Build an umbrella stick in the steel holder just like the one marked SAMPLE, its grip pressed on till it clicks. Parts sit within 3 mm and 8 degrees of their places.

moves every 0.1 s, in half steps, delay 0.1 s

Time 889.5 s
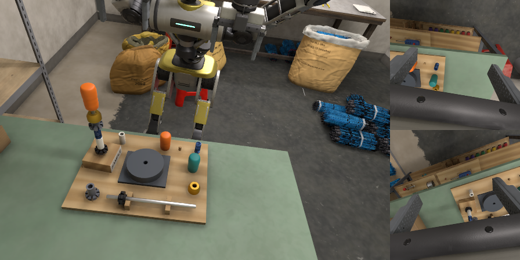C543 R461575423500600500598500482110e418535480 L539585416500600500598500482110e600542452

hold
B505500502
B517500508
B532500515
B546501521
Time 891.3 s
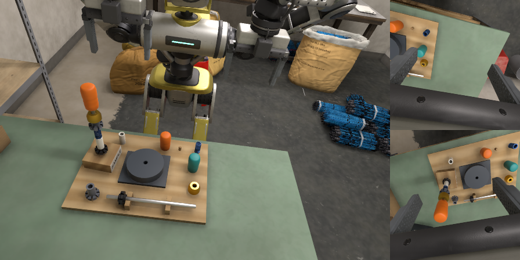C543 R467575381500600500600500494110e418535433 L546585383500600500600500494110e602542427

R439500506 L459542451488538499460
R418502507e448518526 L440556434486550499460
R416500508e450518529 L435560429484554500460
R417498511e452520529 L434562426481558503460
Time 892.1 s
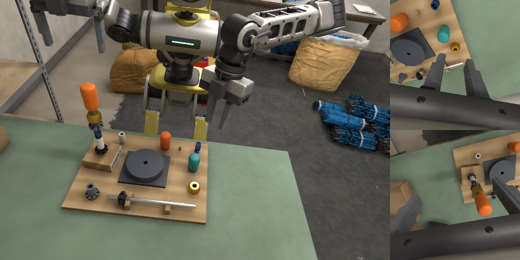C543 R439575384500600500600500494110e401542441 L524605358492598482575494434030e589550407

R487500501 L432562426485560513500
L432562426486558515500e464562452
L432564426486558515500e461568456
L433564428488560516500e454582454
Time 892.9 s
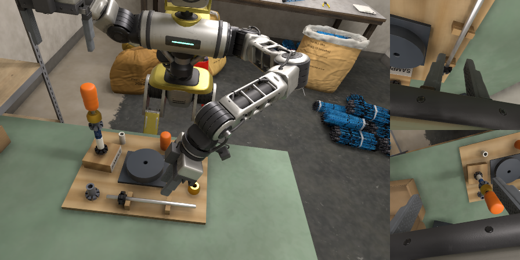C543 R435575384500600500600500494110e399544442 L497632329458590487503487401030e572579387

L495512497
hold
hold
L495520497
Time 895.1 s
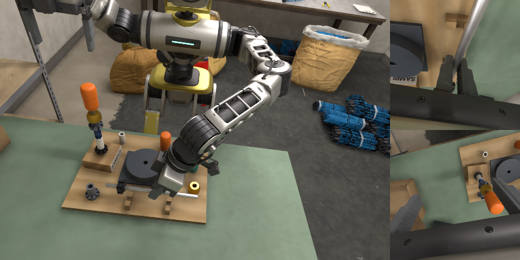C543 R435575384500600500600500494110e399544442 L491634329463593493483486402009e562583386

L496450524490538456500
L496458524488538458500
L495462521483538459500
L495466521478538462500
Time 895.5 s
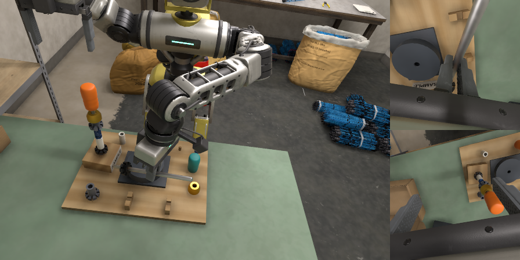C543 R435575384500600500600500494110e399544442 L490625333488599493456489411009e547574388

L495470521478538464500e474458522
L497474520476538465500
L495474519473538467500
L493474519470538470500
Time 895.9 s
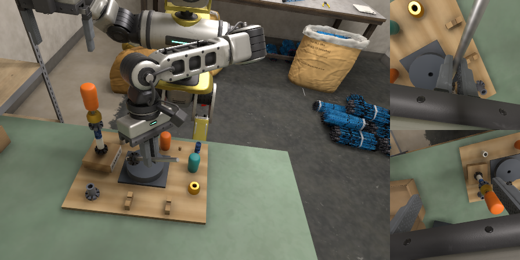C543 R435575384500600500600500494110e399544442 L489618338514596474428492431009e541566393

L493474519468538472500
L493474519465538475500
L493474519464538479500e510452527
L491476520464538481500e511452530
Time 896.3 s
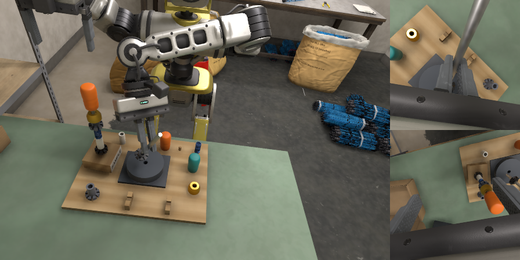C543 R435575384500600500600500494110e399544442 L488612342521582447410495456009e542557397

L490478522463538483500e511456530
L488482526462540487500
L487488530461540490500
L486498534465536493500
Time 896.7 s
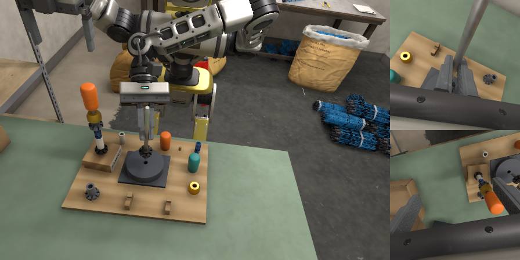C543 R435575384500600500600500494110e399544442 L485608347511561421401498485009e544547403

L486508534470528495500
L490508522482518498500
hold
L500500500
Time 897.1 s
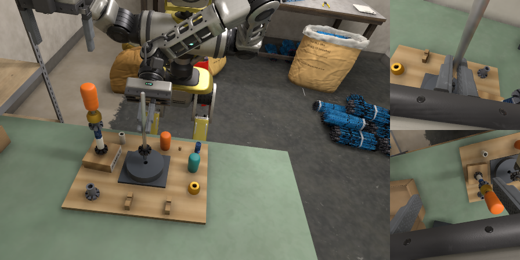C543 R434575384500600500600500494110e399544442 L483608353497545411400500504009e544543407

hold
L500502500
L500512500
L502526500
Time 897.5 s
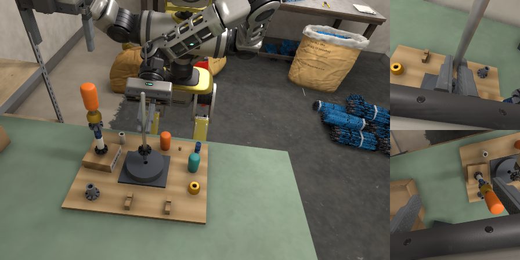C543 R435575384500600500600500494110e399544442 L483609353497546411400500503009e544543407

L500532500
L500530500
L500530500
L500528500
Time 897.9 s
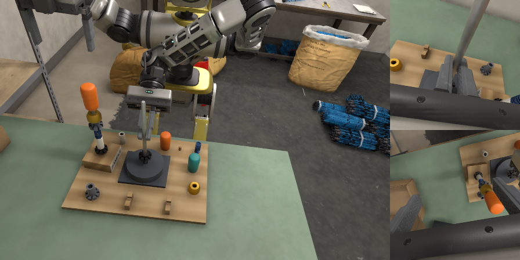C543 R435575384500600500600500494110e399544442 L483615353497546411400500503009e542546405

L500518500
hold
hold
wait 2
L500500500500500500531
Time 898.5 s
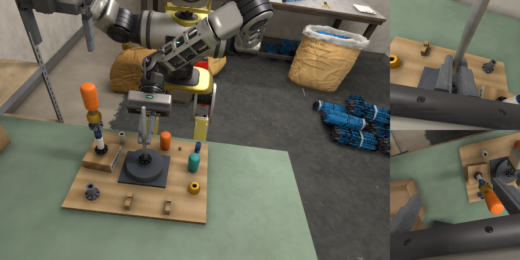C543 R435575384500600500600500494110e399544442 L483618353497546411400500503009e541548404

hold
hold
hold
L501498515e494492509
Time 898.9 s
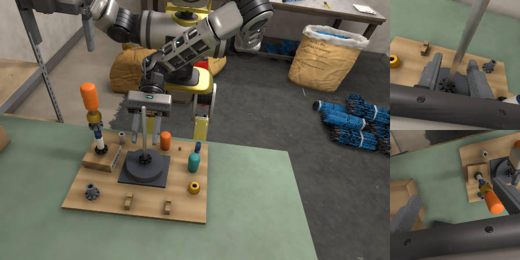C543 R435575384500600500600500494110e399544442 L483618353497545411400500503040e541548404

L500494541
L490498566504508499500
L475512578511518498500
L460528579517528498500
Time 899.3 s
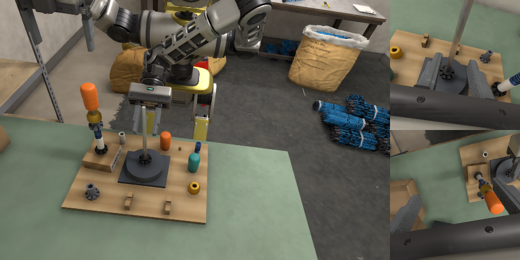C543 R435575384500600500600500494110e399544442 L481618363494547412400500507040e540546406

L448542576522534495500
L442550570524538494500
L441554566524540494500
L451552548520534495500e486522488
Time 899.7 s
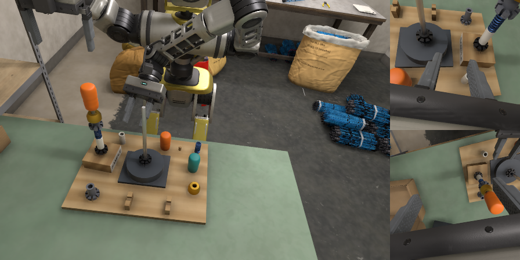C543 R435575384500600500600500494110e399544442 L472626377477559423404501529040e538548405

L466548521514524495500
L481536502507512496500
L492518498
L498504500
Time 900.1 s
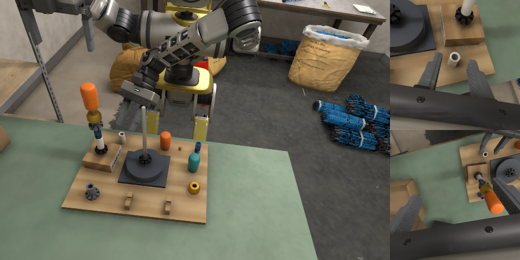C543 R435575384500600500600500494110e399544442 L464636382467568435411500546040e535552402

hold
hold
L495518488
L489534479500502500500e496538476
L487542476e500554465
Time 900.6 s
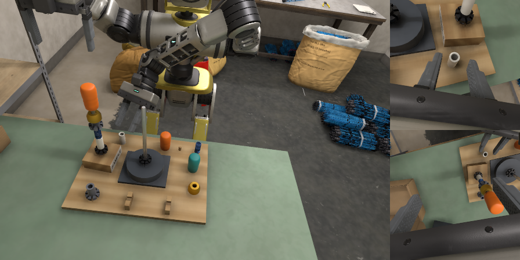C543 R435575384500600500600500494110e399544442 L463637382467568435411500546040e534554402

L491536477e504552468
L495520486e502532482
L499506496
hold
